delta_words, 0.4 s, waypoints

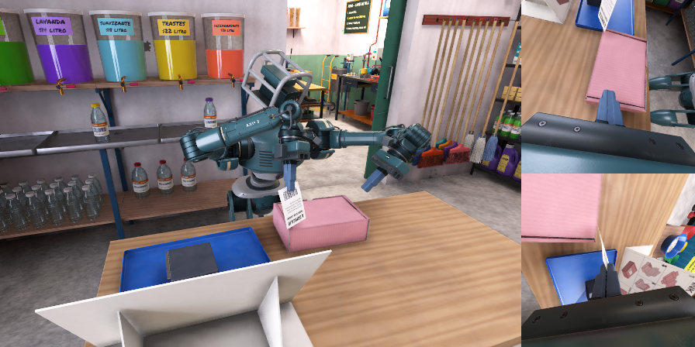R 80 370 754, -2 89 -46, 58 -36 -73, 0. L 326 413 840, -66 74 -15, -23 -1 97, 0. Base. Camera 1429, 0 40 92, 100 0 0

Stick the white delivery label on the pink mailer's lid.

R right 102 up 3 away 58 tipaway 2 cw 25 tipleft 3 close 1 L right 0 open 1 B500500500
